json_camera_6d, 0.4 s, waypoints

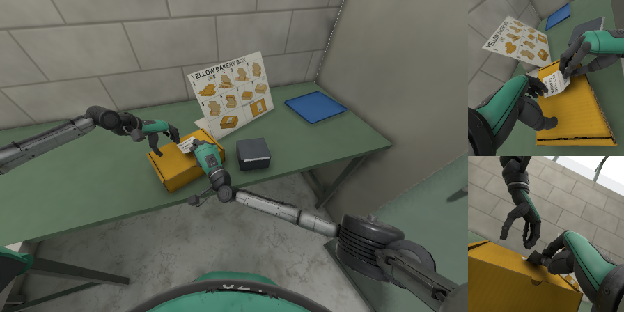R -147 -20 621, -53 -22 82, -18 -91 -36, 0, tips 14 45 123, 21 52 126, 5 56 125, -11 46 119, -27 47 109. L -239 -34 618, 7 63 77, -59 65 -48, 60, tips 15 -9 124, 21 -84 125, 4 -84 125, -12 -85 122, -27 -84 111. Base. Head 4 46. Camera 568, 0 -65 -76
{"right": {"position": [-0.147, -0.020, 0.621], "rotation": [-0.831, 0.340, -0.440, -0.181, -0.914, -0.364], "gripper": 0.000, "thumb": [0.014, 0.045, 0.123], "index": [0.021, 0.052, 0.126], "middle": [0.005, 0.056, 0.125], "ring": [-0.011, 0.046, 0.119], "little": [-0.027, 0.047, 0.109]}, "left": {"position": [-0.239, -0.034, 0.618], "rotation": [0.801, 0.423, -0.423, -0.594, 0.647, -0.478], "gripper": 0.060, "thumb": [0.015, -0.009, 0.124], "index": [0.021, -0.084, 0.125], "middle": [0.004, -0.084, 0.125], "ring": [-0.012, -0.085, 0.122], "little": [-0.027, -0.084, 0.111]}, "base": [0.000, 0.000, 0.000], "head": [0.071, 0.802]}

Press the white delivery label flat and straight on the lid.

{"right": {"position": [-0.146, -0.019, 0.624], "rotation": [-0.832, 0.337, -0.441, -0.181, -0.916, -0.358], "gripper": 0.000, "thumb": [0.024, 0.078, 0.104], "index": [0.018, 0.022, 0.109], "middle": [0.005, 0.037, 0.114], "ring": [-0.011, 0.046, 0.119], "little": [-0.027, 0.047, 0.109]}, "left": {"position": [-0.207, -0.040, 0.655], "rotation": [0.741, 0.460, -0.489, -0.670, 0.557, -0.491], "gripper": 0.060, "thumb": [0.015, -0.009, 0.124], "index": [0.021, -0.084, 0.125], "middle": [0.004, -0.084, 0.125], "ring": [-0.012, -0.085, 0.122], "little": [-0.028, -0.088, 0.109]}, "base": [0.000, 0.000, 0.000], "head": [0.069, 0.802]}
